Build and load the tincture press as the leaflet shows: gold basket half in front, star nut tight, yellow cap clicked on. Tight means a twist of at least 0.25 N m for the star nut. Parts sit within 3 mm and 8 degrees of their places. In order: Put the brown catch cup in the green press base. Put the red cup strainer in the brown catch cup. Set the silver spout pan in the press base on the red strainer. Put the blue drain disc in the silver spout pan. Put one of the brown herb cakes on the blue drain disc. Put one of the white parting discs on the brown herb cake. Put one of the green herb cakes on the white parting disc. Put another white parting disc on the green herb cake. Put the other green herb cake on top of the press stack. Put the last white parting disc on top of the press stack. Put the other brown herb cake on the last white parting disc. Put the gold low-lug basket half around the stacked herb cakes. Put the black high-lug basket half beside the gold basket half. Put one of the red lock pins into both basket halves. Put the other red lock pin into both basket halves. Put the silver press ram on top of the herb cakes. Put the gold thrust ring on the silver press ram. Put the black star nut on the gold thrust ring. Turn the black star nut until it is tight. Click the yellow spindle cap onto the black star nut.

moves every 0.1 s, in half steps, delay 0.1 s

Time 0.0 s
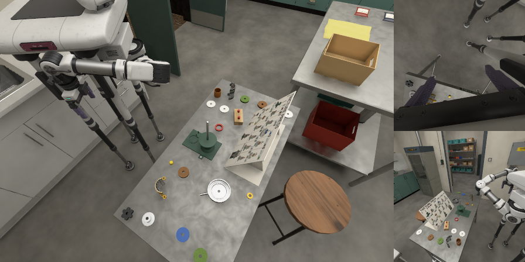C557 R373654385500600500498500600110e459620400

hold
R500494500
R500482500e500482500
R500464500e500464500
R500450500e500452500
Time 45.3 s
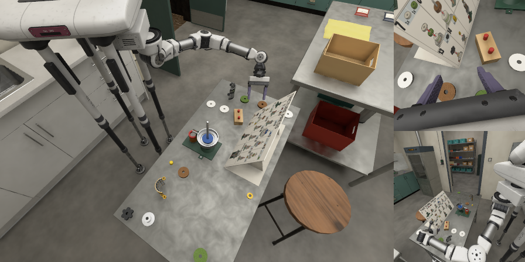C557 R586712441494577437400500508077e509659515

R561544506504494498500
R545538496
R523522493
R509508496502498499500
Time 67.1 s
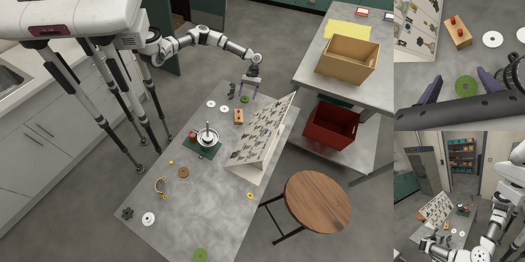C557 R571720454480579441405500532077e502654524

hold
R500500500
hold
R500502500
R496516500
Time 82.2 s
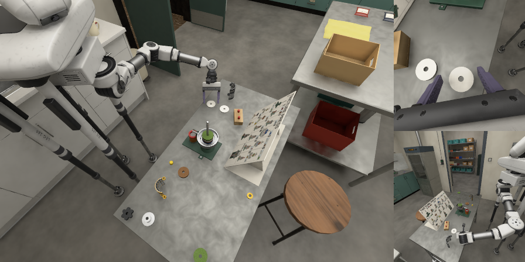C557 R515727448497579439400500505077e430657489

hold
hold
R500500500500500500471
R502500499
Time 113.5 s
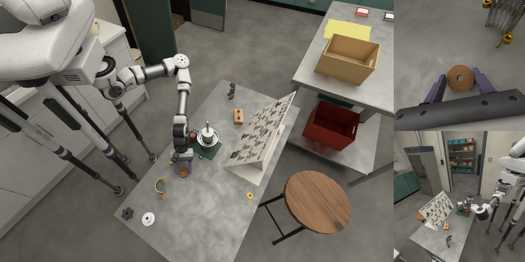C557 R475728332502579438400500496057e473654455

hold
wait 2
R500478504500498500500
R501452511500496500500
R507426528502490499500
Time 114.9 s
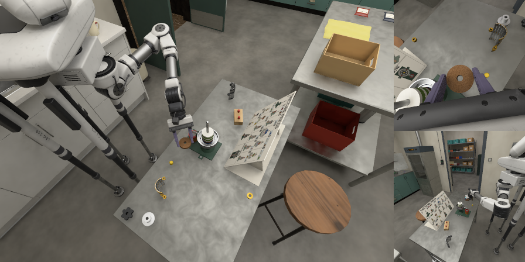C557 R482684357519579441404501471056e449622478

R531408563500482500500
R538410560498482501500
R544416554500484500500
R547436537500486500500
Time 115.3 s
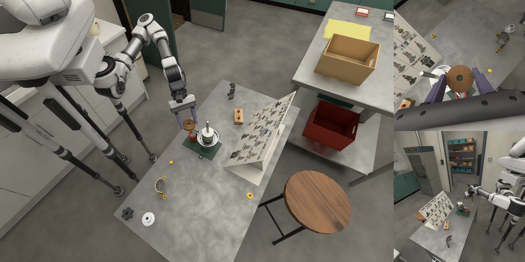C557 R490666370526579444409501459056e435616485

R543460519500490500500
R529482506
R512494503500498500500
R503500501
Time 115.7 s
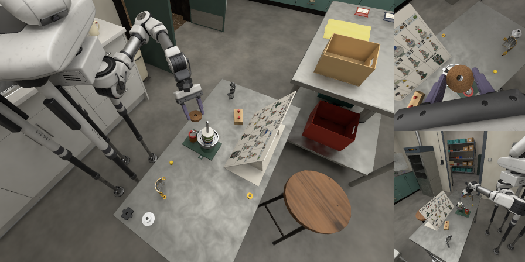C557 R496660373528579445411500455056e435615484

hold
hold
hold
R523500493
R545502487
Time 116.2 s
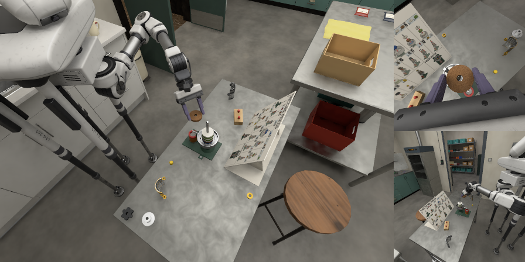C557 R496660373528579445411500454056e437615484

R553504485
R548508488
R538512491
R530516492
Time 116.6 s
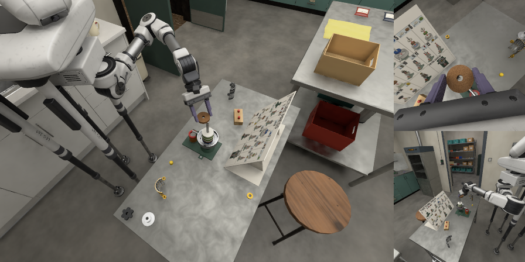C557 R506662370528579445411500455056e444616480

R516522497
R506526499
R500528500
R500530500
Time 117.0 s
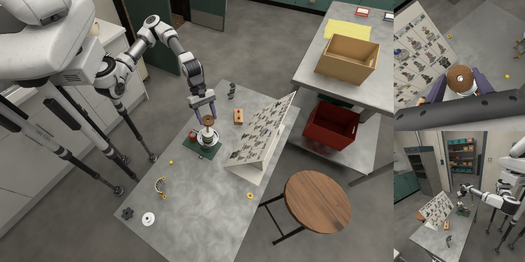C557 R509667369528579445411500454056e446618479

R500548500
R502568499
R502574499
R502568499
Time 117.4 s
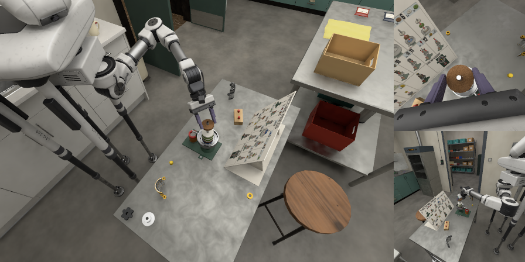C557 R509678369528579445411500455056e448622479

R502552499
R502534499500500500514
R503516501500500500510
hold
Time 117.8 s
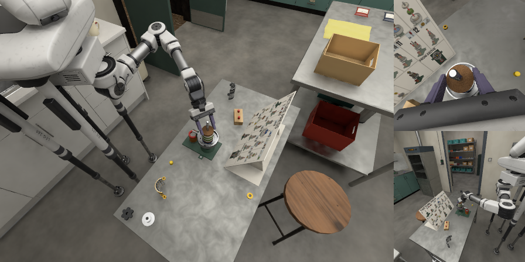C557 R509687369528579445411500455057e449626479

hold
hold
hold
hold
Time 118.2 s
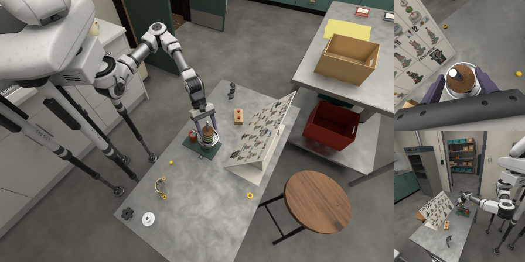C557 R509687369528579445411500455066e449626479

hold
R498482501
R495466504
R482464522505502502500
R467472538509504505460
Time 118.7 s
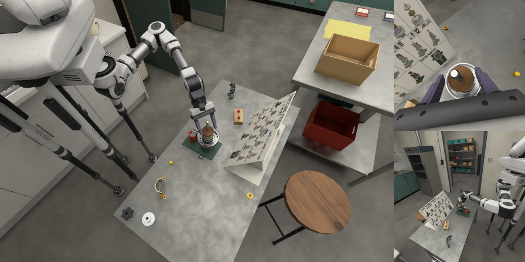C557 R508683370528579445411500455066e446623480

R455478540510506506460
R447480528510508506460
R439486507512508506500
R434492488513506505467
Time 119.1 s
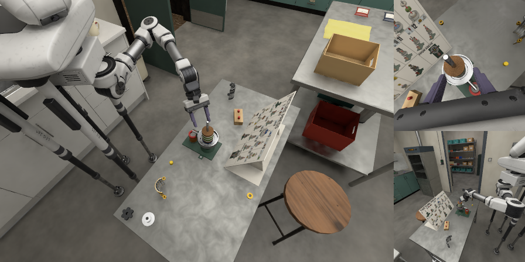C557 R499678377523584450409500459045e439618483

R427500464514508506500
R425506445514510506500
R424514430517510507500e574482446
R427518422519510506500e595494430
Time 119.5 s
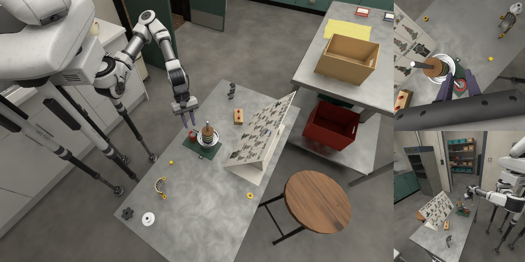C557 R484678369517589458407501464021e447610476

R431522418519512506500e608510415
R437524415519512506500e606500393
R438526412519510506500e605510378
R441526411519510506500e597516362
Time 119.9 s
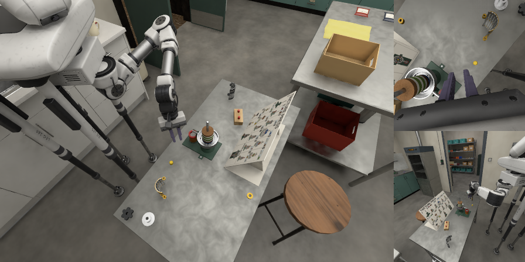C557 R470683351510595469404500472019e469611455

R445528409519510506500e583514351
R447530410520512504500
R447532410520512504500
R449534409520512504500
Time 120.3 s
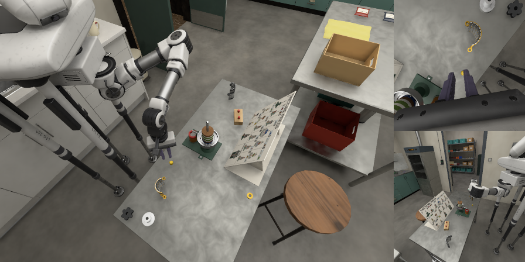C557 R458689333504598483402500479019e483612423

R452538410518510505500
R457542416517510503500
R467542436514508502500
R478536455512506501500
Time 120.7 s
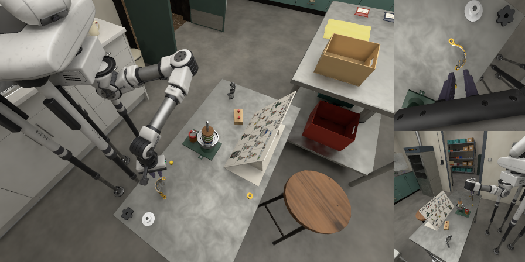C557 R449698315501600496401500486019e485616394

R490522478504504500500
hold
R500500500
hold
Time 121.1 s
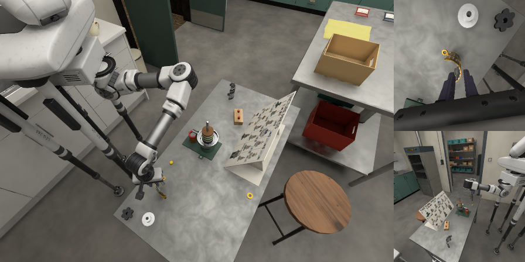C557 R447702311500600500401500489019e485618389

R500502500
R499518498500498500500
R499534498
R498540496500498500500
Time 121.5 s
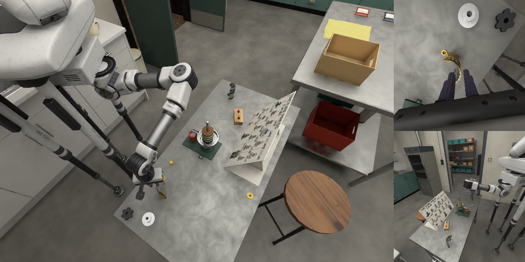C557 R446705311501600500401501488019e485620388

R499534498
R500520500
hold
hold
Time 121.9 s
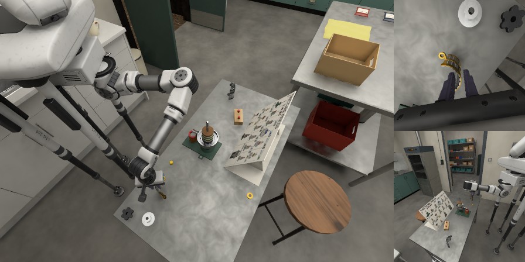C557 R446710310501600500401501487019e486622387

R500500500500500500481
hold
hold
hold
hold
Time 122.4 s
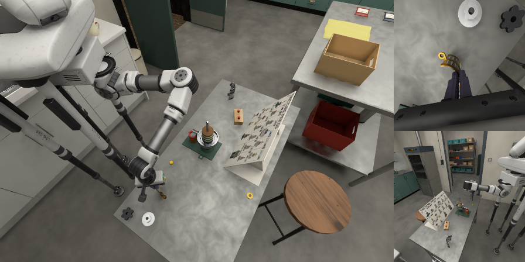C557 R446710310501600500401501487004e486622387

hold
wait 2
R500486504
R500472513500502500500
R505464538500510500500
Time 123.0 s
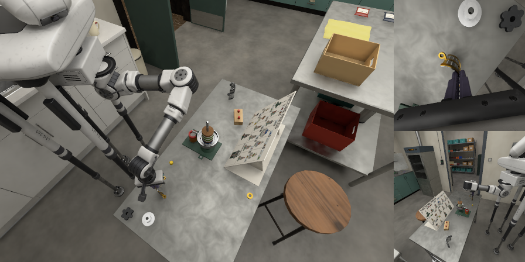C557 R446707311500600500401500488004e486621388

R511464564500516500500
R522460583501520502500
R533456591501522502500
R541454594500524500500
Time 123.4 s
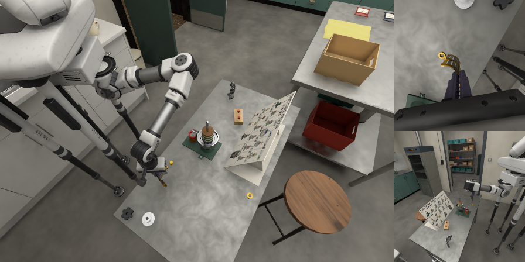C557 R451699327500600499400500501004e486615407

R545454594502524499500
R551454591502524499500
R553456587502524499500
R555458587500524500500
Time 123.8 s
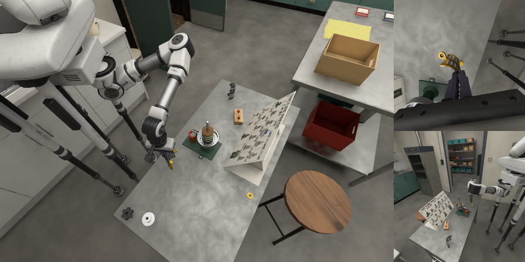C557 R461690346500600499402501518004e480611432

R560458587501524502500
R562460586501524502500
R564462582502524499500
R570464580502524499500
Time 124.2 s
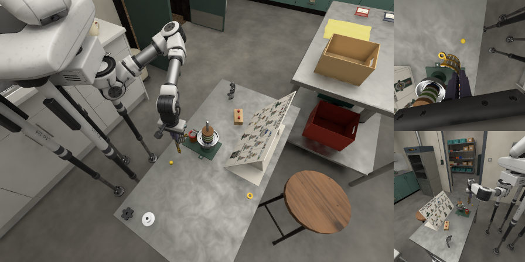C557 R474681363500600499406500535004e470611454

R572468576500524500500
R575476568500522500500
R573486554502520499500
R564500531502516499500
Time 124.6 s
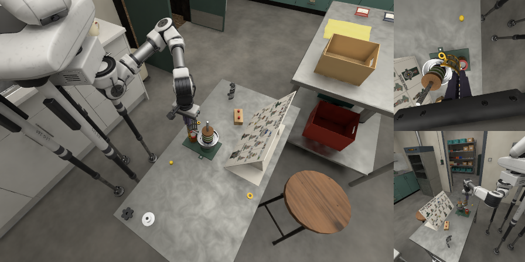C557 R489676378500600500413500549004e462614464

R550510511500512500500
R529510499
hold
hold
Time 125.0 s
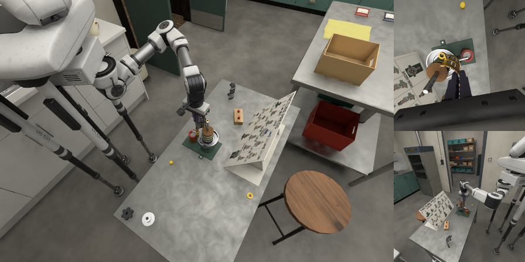C557 R495678379499600500416500554004e464616464

hold
hold
R517502489
R532506478
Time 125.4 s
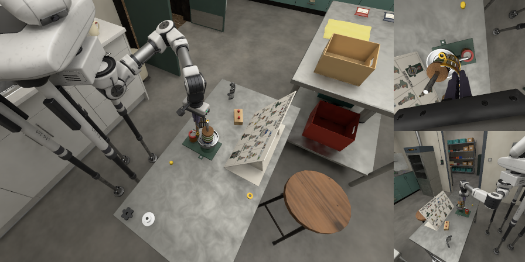C557 R496678378500600500416500554004e464617463

R532516478
R520524486
R508524494
R504522498499500498500
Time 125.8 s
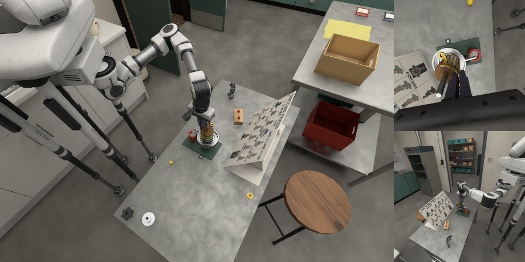C557 R501682375500600500416500554004e468619459

R500522500
R500520500
R500512500
hold
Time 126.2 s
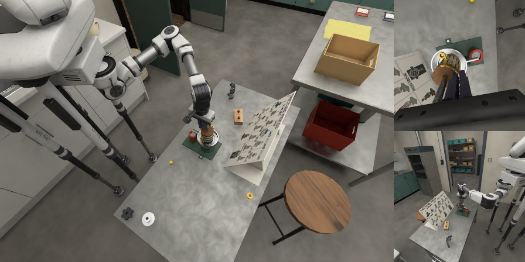C557 R501686375500600500416500554004e469621460

hold
R500500500500500500515
R500500500500500500509
hold
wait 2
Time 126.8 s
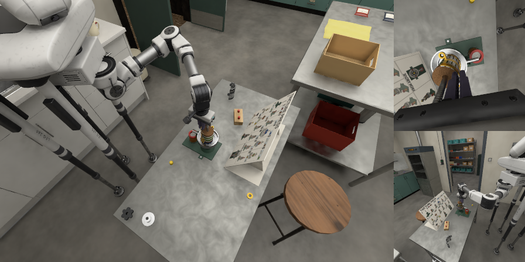C557 R501686375500600500416500554013e469621460

hold
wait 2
R501482502
R503466507
R516466528500498500500
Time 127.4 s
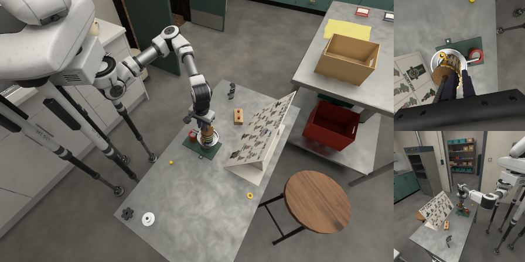C557 R501684375500600500416500554013e468619460

R532478551500494500506
R546490576500492500500
R554498589500492500500
R559504598500490500500
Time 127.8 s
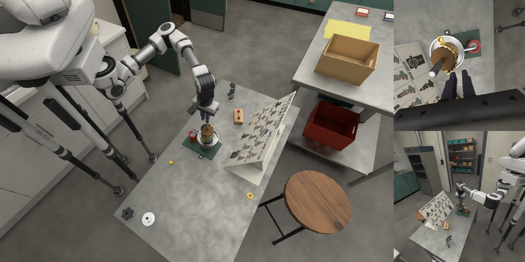C557 R508680387500600500414500550013e462619467

R560508600500490500500
R557512599502490499500
R557514599502490499500
R559514598500490500500
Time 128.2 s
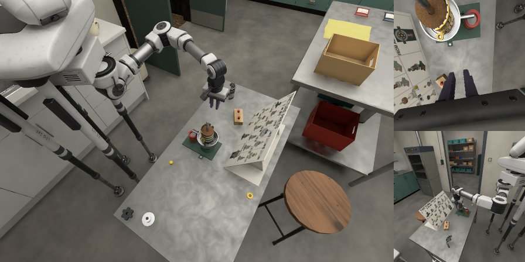C557 R520682408500600500410500544019e456622473

R557518599500492500500
R556520597502492499500
R556522597501490497500
R558524596499490498500
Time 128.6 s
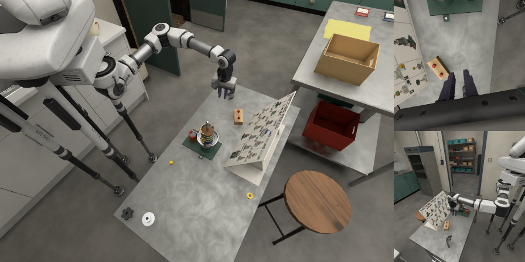C557 R532686428500600500408500538019e455626475

R558526596500490500500
R557528595502490499500
R555532596502490499500
R553536592501490497500
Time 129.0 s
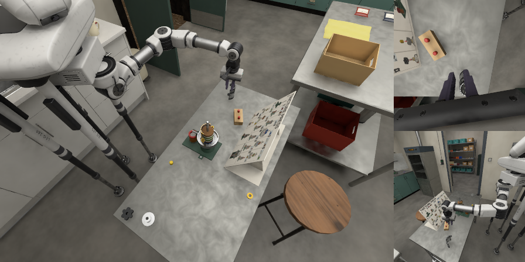C557 R544691449499600500405500532019e458630474

R551540587501492497500
R541542567502494499500
R528540544502494499500
R517524521
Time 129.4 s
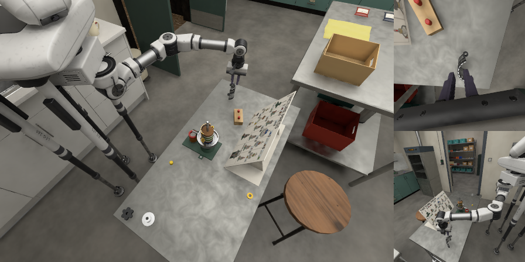C557 R552700465499600500404499526019e463636469

hold
R502500499
hold
R500504500
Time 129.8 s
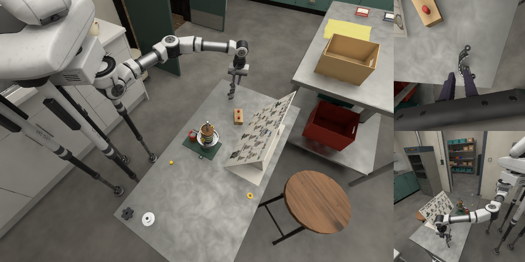C557 R554702467500600501403500525019e463637469

R500518500
R501536502
R501542502
R502536499
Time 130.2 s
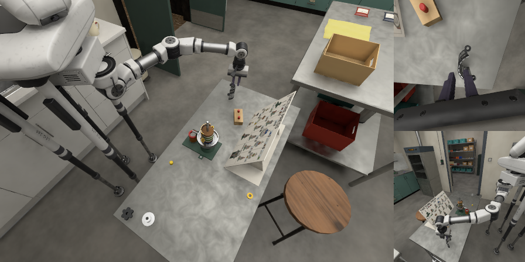C557 R554707467500600501403500525019e464640468

R500520500
hold
hold
R500500500500500500481
